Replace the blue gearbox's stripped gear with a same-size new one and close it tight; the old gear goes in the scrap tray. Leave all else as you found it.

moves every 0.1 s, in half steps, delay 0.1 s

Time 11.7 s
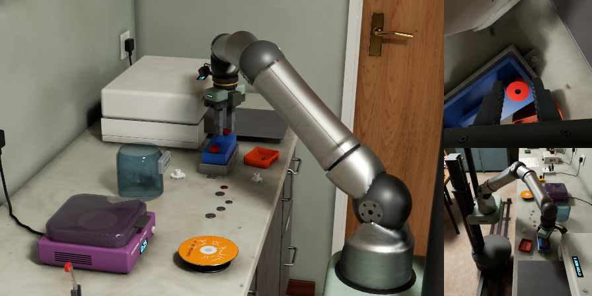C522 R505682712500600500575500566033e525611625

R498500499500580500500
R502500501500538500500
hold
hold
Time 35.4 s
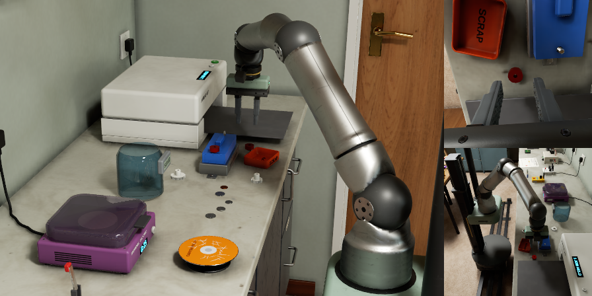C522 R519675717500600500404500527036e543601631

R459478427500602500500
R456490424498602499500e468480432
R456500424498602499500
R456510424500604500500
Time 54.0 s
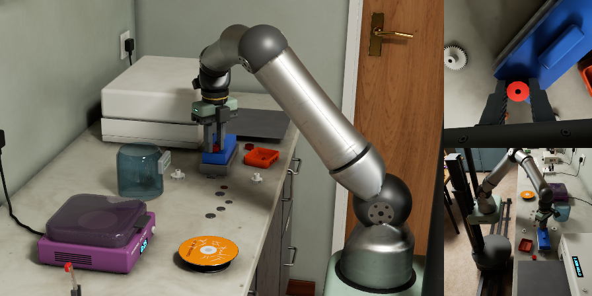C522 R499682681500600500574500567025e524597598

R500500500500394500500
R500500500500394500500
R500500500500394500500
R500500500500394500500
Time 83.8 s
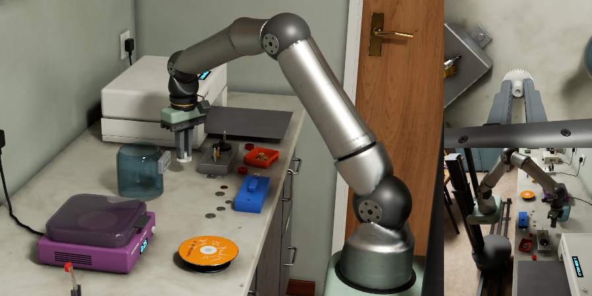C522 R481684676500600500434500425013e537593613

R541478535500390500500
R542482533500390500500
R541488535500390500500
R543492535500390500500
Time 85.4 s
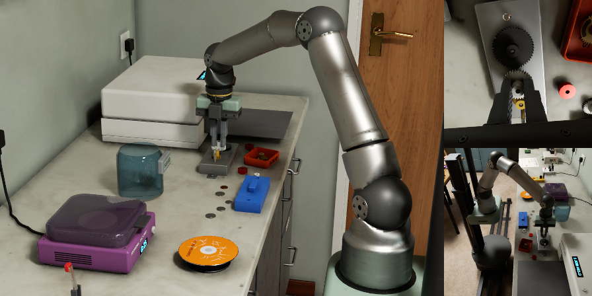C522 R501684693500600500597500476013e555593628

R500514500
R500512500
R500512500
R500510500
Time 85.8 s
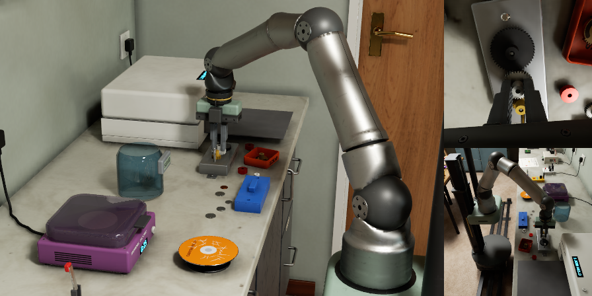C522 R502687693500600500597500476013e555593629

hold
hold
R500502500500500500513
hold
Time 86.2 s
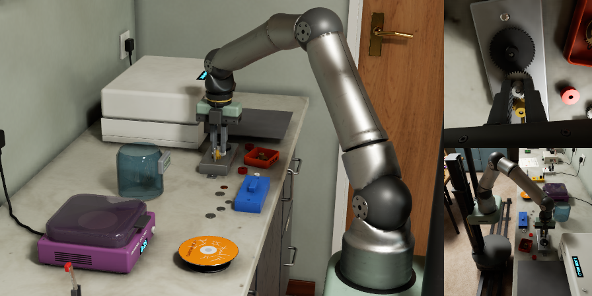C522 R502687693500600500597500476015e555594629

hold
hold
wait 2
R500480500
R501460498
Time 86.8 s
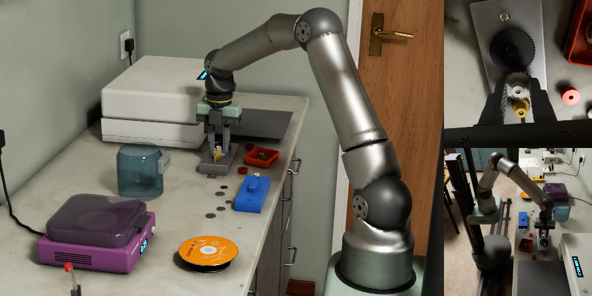C522 R502687693500600500597500476026e555594629

R504456489500498500500
R511462474500498500504
R521472448500498500500
R532480424
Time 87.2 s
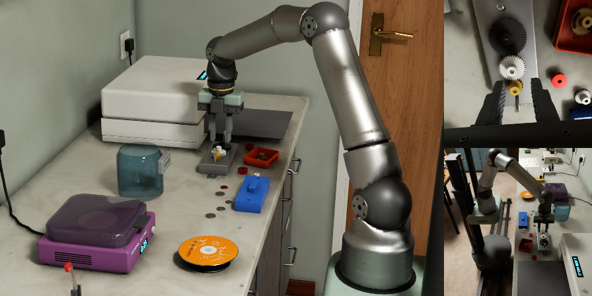C522 R503678689500600501597500477030e557590625

R538490411500498500500
R539498408
R540504406498498499500
R540506406
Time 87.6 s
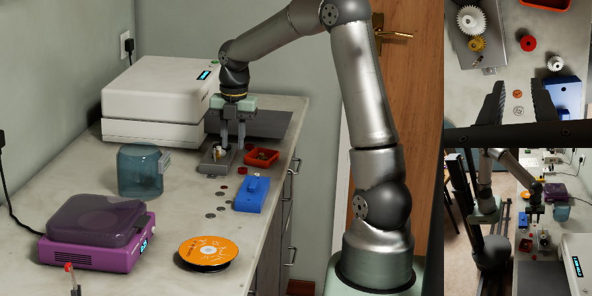C522 R511677669499600501598501478030e565580609

R539508408500498500500
R537510409500498500500
R533510420498498499500
R525510437498498499500
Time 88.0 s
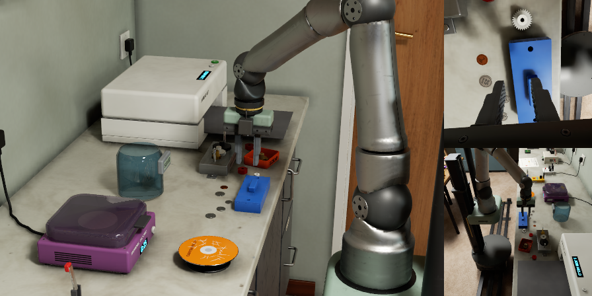C522 R520679648499600501598501480030e573574593

R514506465
hold
hold
hold
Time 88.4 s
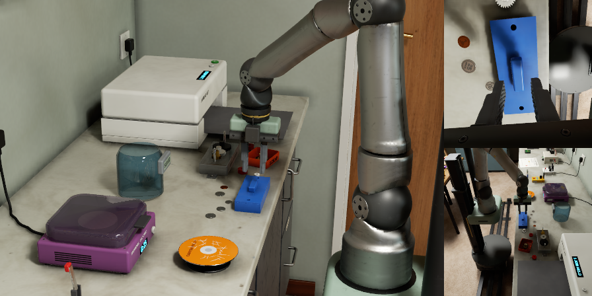C522 R523680642499600500598501480030e576573586

hold
R500526500
R500548500500498500500
R500548500
R500536500
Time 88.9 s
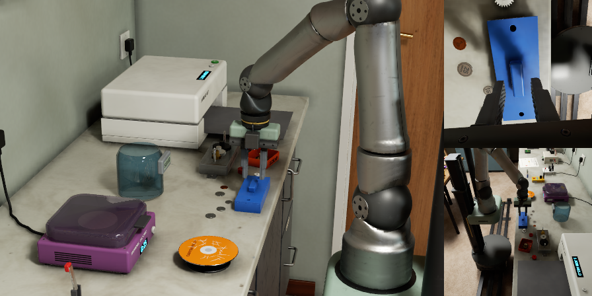C522 R523685642500600500598500481030e574574589

R500520500
hold
hold
hold
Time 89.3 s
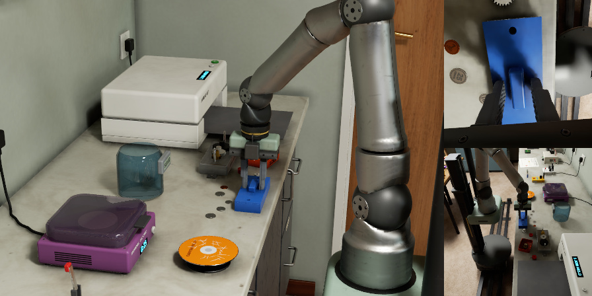C522 R523690642500600500598501481030e573574592

R500500500500500500470
hold
hold
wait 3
R500476500
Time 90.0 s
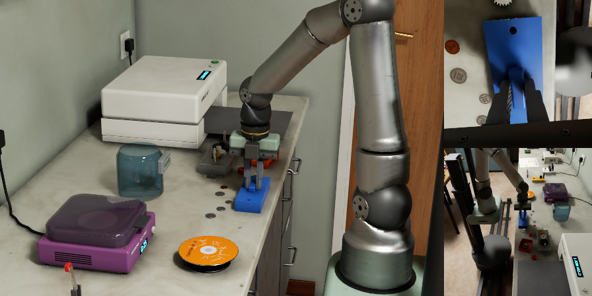C522 R523690642499600500598501481015e573574592

R499452502
R494450513
R488458530
R479462558
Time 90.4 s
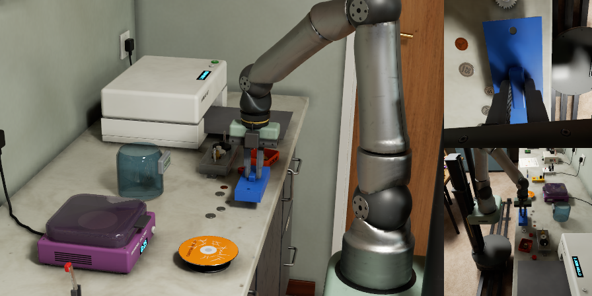C522 R522682643499600500598501481015e575574589

R470464585
R463470597
R463474599
R462478601
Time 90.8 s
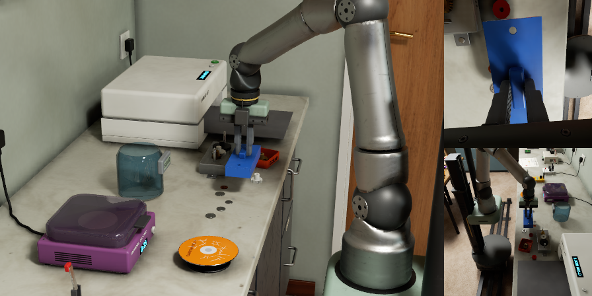C522 R516674660500600500598500481015e570576599

R462482601
R463484599
R463488597
R468498582
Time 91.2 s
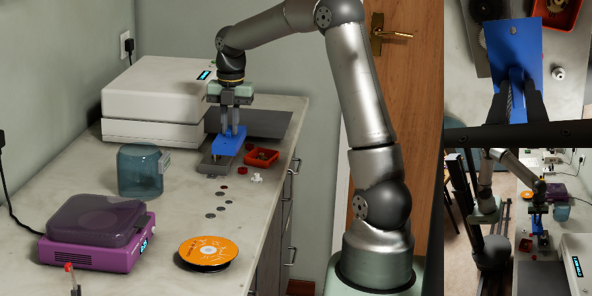C522 R507670683500600500598500481015e562584616

R476508559
R487524534
R496538513
R499536502
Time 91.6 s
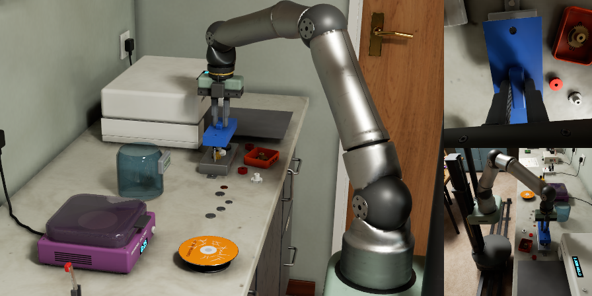C522 R502672696500600500598500481015e556592627

R500526500
R501520498
R500516500
R500508500
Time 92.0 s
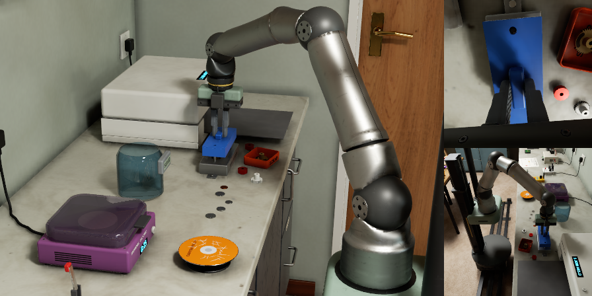C522 R502679697500600500598501481015e555593628

hold
hold
R500508500
R500516500
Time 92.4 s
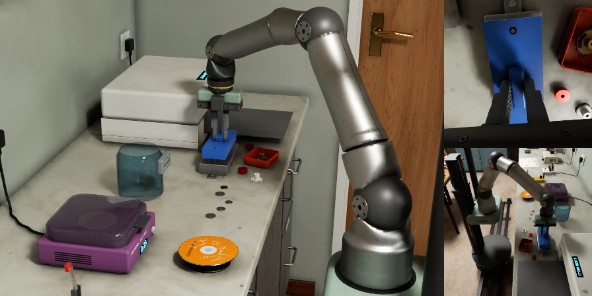C522 R502680697499600500598501481015e555593629

R500516500
R500510500
hold
hold
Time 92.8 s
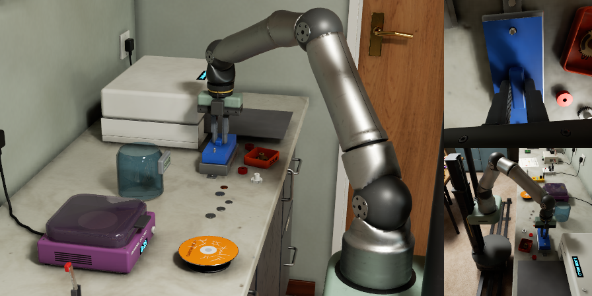C522 R502683697499600500598501481015e555594629

R500502500500500500515
hold
hold
hold
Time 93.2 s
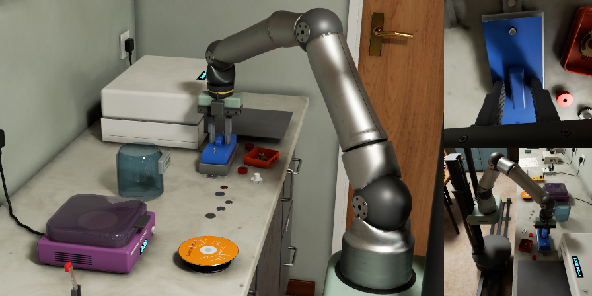C522 R502683697499600500598501481030e555594629

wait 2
R500480500
R501460498
R509450490500492500500
R520452477501486498506
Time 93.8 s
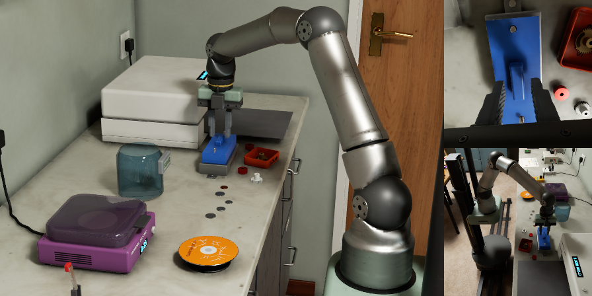C522 R502677696499600500598501482030e556593628

R533458463500484500500
R542470451500484500500
R544492451500484500500
R538518456498484499500
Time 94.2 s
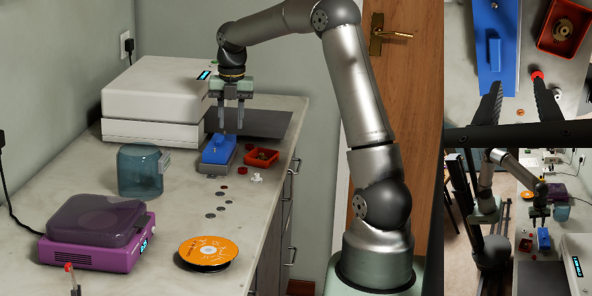C522 R510669687500600501600500494036e562585619

R531548464498484499500
R523568474500484500500
R513572485500484500500
R505564491500484500500
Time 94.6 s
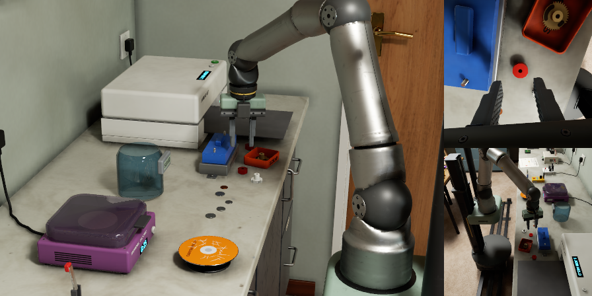C522 R517681680500600500600500507036e566582615

R501536496500490500500
hold
hold
hold
R502524501
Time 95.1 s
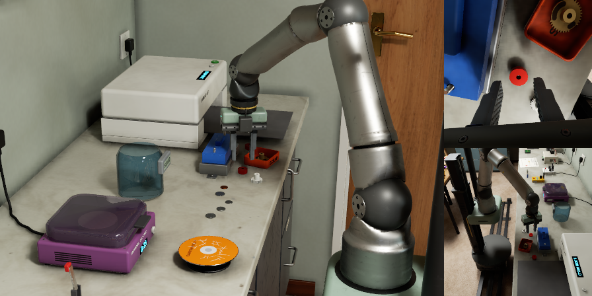C522 R517687680500600500599500513036e565584617

R502546501
R500544500
R501532498
R500518500
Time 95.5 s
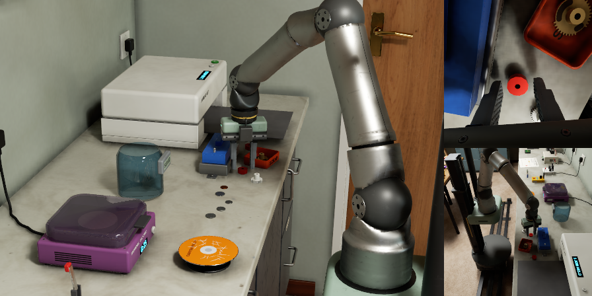C522 R517695680500600500599500513036e564586620

hold
hold
R498500499500500500464
hold
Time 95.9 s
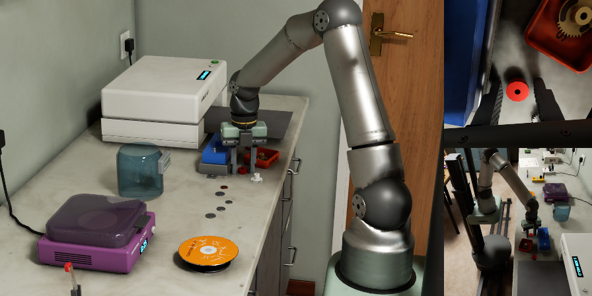C522 R517697680500600500599500513036e563586621

R500500500
hold
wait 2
R500474500500492500500
R498444499500484500500
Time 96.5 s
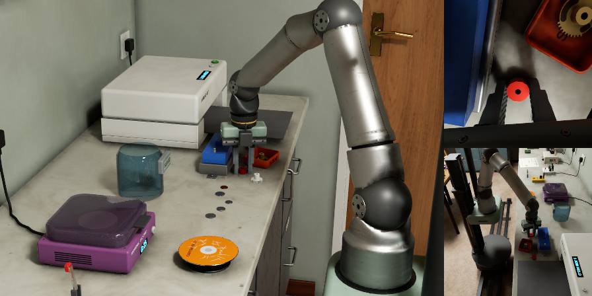C522 R517696680500600500599500514025e563586621

R494416500500480500500
R485404501498478499500
R470412503500476500500
R459434503500476500500
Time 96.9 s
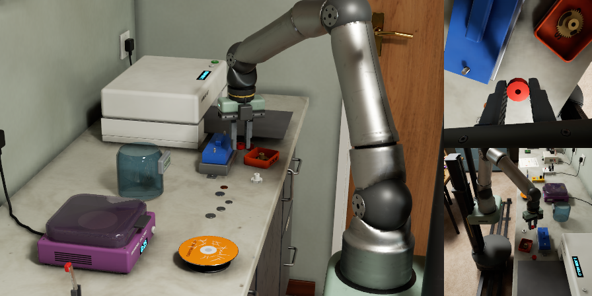C522 R514677680500600500596500529025e566583616

R449466502500476500500
R444496505500478500500
R448522504500478500500
R459538503500478500500
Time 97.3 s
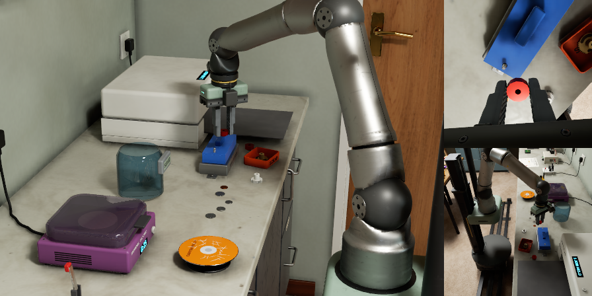C522 R503672681500600500589500546025e563584618

R478536503500484500500
R494528500500490500500
R501520498
R500516500
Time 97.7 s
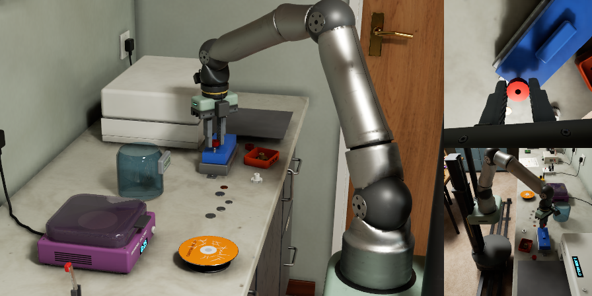C522 R499679681500600500583500556025e560588622

R500510500
hold
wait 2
R500502500
R500506500
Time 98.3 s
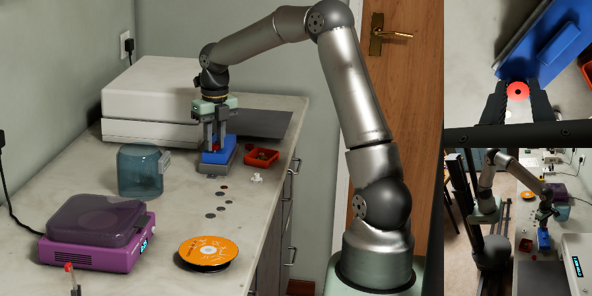C522 R499681681500600500583500556025e559588623

R500506500
R500504500500506500500
R500504500500544500500
R500504500500584500500
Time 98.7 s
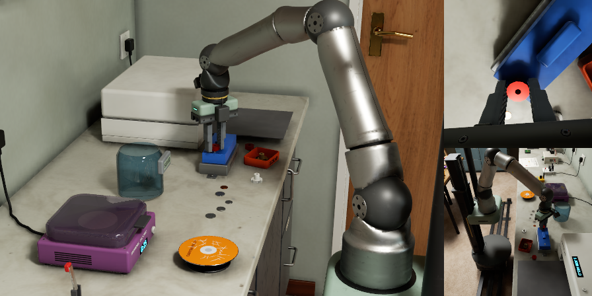C522 R499682681500600500584500554025e559588623

R500504500500602500500
R500504500500606500500
R500504500500606500500
R500504500500608500500
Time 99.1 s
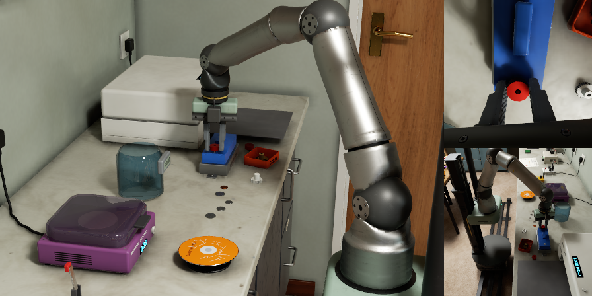C522 R499682681500600500599500486025e556588620

R500504500500608500500
R500502500500606500500
R500502500500606500500
R500502500500606500500
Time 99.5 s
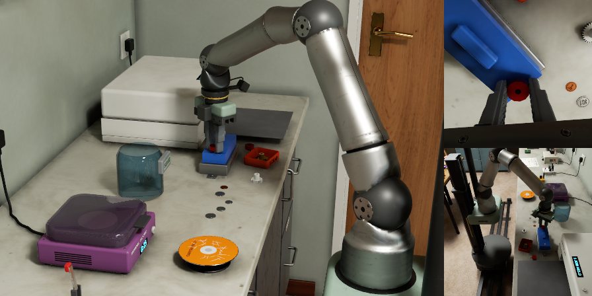C522 R499682681500600500558500418025e552587617

R500502500500606500500
R500502500500606500500
R500502500500606500500
R500502500500606500500
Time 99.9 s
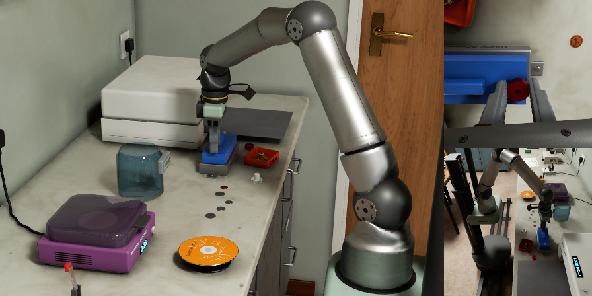C522 R499682681500600500480500402025e549587614

R499502502500604500500
R499502502500604500500
R499502502500606500500
R499502502500606500500
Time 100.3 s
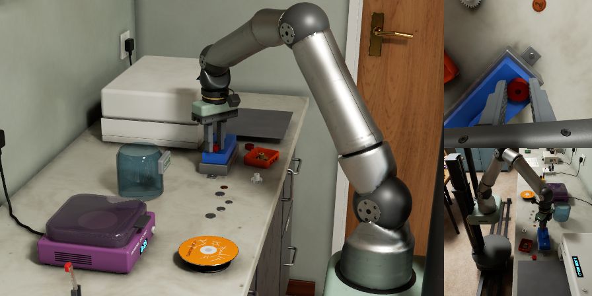C522 R499682681500600500415500447025e545588611

R499502502500604500500
R499502502500604500500
R499502502500604500500
R499502502500606500500
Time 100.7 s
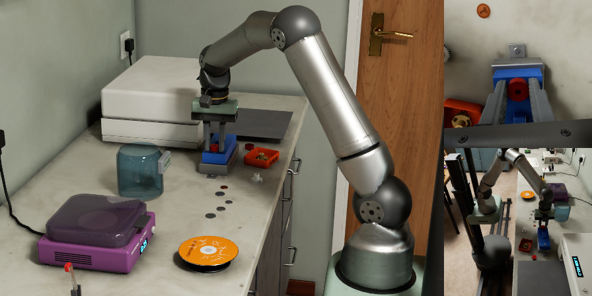C522 R499682681500600500403500525025e540589608

R499502502500606500500
R500502500500604500500
R502502501500606500500
R502502501500606500500
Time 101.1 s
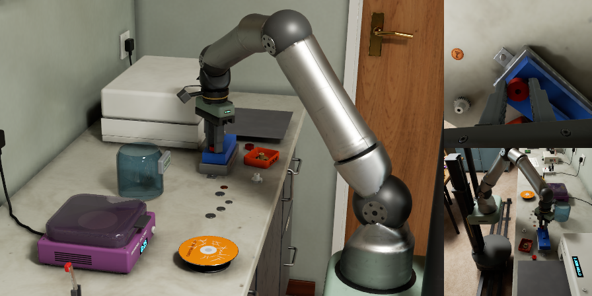C522 R499682681500600500452500587025e535591605

R502502501501604498500
R502502501501604498500
R502502501500606500500
R502502501500606500500
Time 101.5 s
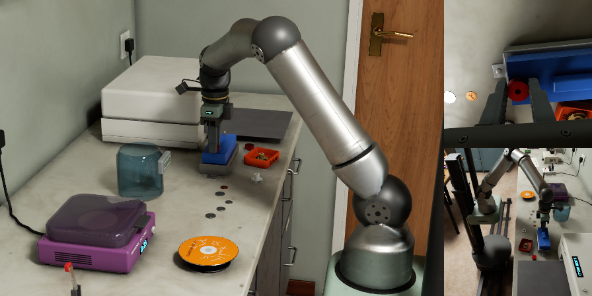C522 R499682681500600500530500595025e530593601

R502502501500604500500
R500502500500598500500
R500502500500560500500
R500502500500520500500e487508496
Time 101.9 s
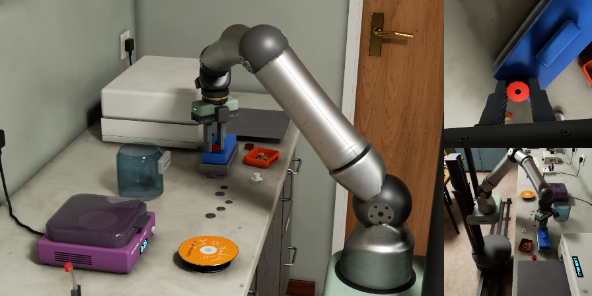C522 R499682681499600500589500545025e524597598

hold
hold
R500502500500498500510
R500502500500500500508
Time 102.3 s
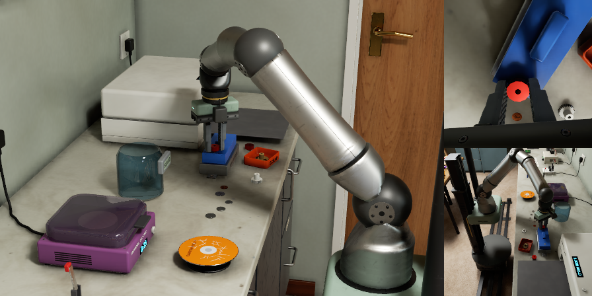C522 R499682681500600500593500537025e522598597

R500502500500500500500
hold
R500500500500492500500
R500500500500454500500
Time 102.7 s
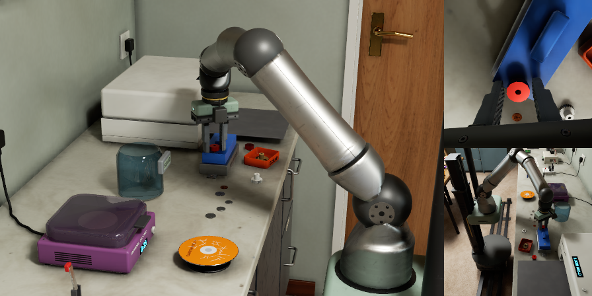C522 R499682681500600500593500537033e522598597

R502498501500414500500
R500498500500398500500
R500500500500394500500
R500500500500394500500
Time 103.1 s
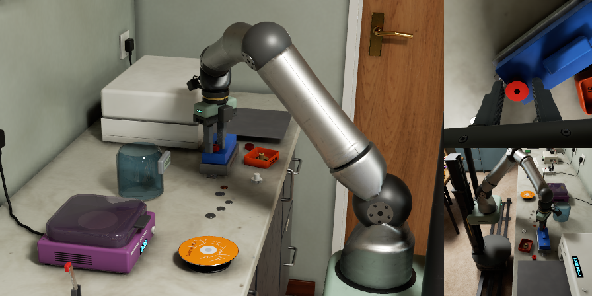C522 R499682681500600500560500580033e527595599

R500498500500394500500
R500500500500394500500
R500500500500394500500
R500500500500394500500
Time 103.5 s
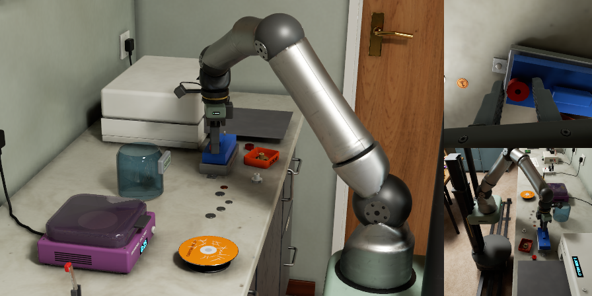C522 R499682681500600500482500598033e533591603

R500500500500394500500
R500500500500394500500
R500500500500394500500
R500498500500394500500
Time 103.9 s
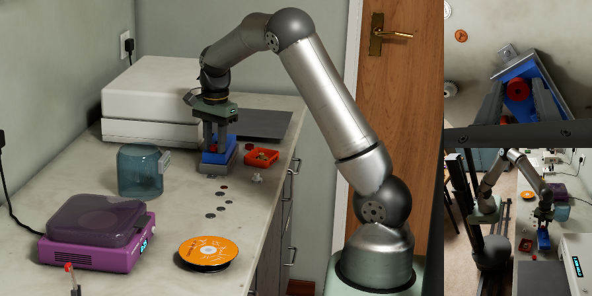C522 R499682681500600500416500554033e538589607

R500500500500394500500
R500500500500394500500
R500500500500394500500
R500500500500394500500
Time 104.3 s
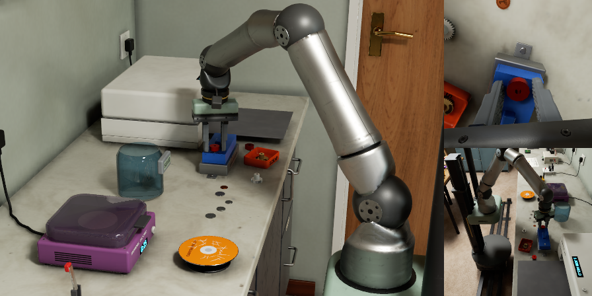C522 R499682681500600500403500475033e543588610

R500500500500394500500
R500500500500394500500
R500500500500394500500
R500500500501396498500
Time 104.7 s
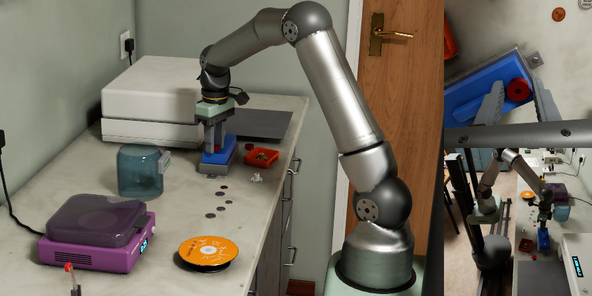C522 R499682681499600500453500412033e547587613

R500500500500394500500
R501500498500394500500
R500500500500396500500
R498500499500394500500
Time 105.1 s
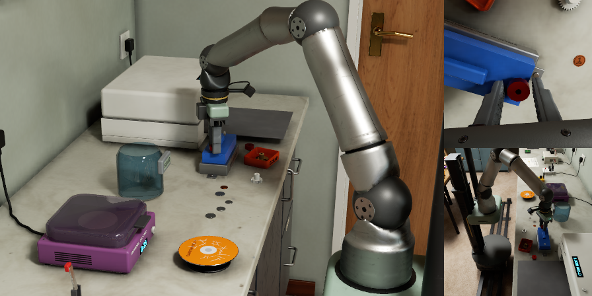C522 R499682681500600500532500405033e551587616

R500500500500394500500
R500500500500394500500
R500500500500394500500
R500500500500394500500
